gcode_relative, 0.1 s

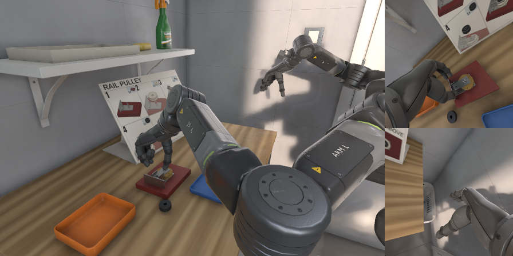R 566 -84 184, 0 0 -100, 100 0 0, 96, tips 15 -12 123, 21 106 124, 4 106 125, -13 107 122, -28 104 102. L 418 548 82, 0 0 -100, -85 -52 0, 40, tips 15 -20 124, 24 -75 125, 6 -75 125, -10 -40 66, -22 -39 60. Base. Camera -93 742 419, 79 -48 -39, -52 -86 0

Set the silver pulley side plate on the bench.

T2 G91 G1 X0.0 Y-0.4 Z-4.3 A0.0 B0.0 C0.0 S39.5
